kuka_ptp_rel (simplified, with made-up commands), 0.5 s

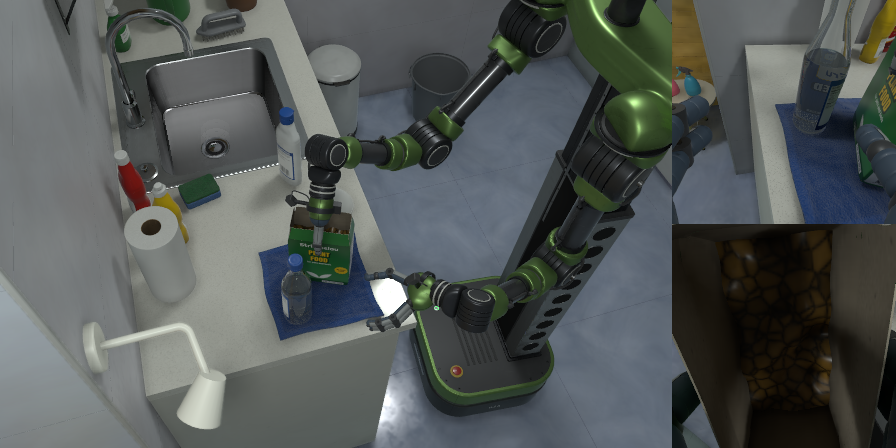R joints -22 41 82 29 -93 141, 648 64 1200, 0 0 -100, -33 -94 0, 77, tips 0 -47 145, 12 47 147, -12 47 147. L joints 27 -6 123 71 -87 43, 565 266 1199, 93 -15 -34, -16 -99 0, 107, tips 0 63 146, 12 -61 147, -12 -61 147. Torso joints 789. Camera 793 910 2462, -12 -56 -82, -98 19 1

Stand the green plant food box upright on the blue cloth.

R: PTP_REL {A1 -0.03, A2 -0.70, A3 -0.73, A4 -0.05, A5 1.25, A6 -0.66}
R: GRIP(61.8)
L: PTP_REL {A1 0.03, A2 0.05, A3 -0.06, A4 0.02, A5 -0.02, A6 -0.01}
L: GRIP(106.8)
